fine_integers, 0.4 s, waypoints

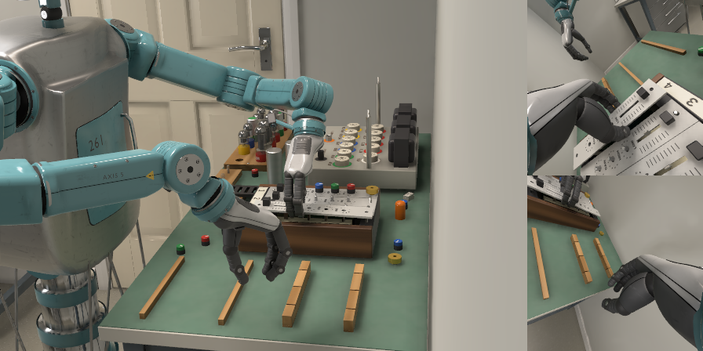R 486 -259 133, 0 0 -100, 82 57 0, 25, tips 15 27 125, 24 67 125, 6 66 125. L 489 82 93, 0 0 -100, 0 100 0, 37, tips 16 -20 124, 24 -73 125, 6 -72 125. Base. Camera 733 -1155 643, -23 91 -36, 97 22 -6
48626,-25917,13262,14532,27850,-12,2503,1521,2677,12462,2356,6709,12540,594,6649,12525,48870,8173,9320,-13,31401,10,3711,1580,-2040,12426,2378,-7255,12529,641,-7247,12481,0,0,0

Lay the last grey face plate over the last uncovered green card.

48620,-25914,13262,14531,27850,-11,2497,1506,2651,12462,2355,6678,12532,591,6642,12529,48796,8030,8717,102,31009,18,2243,1742,-4345,11896,2257,-6102,12297,590,-6081,12053,-3,22,0
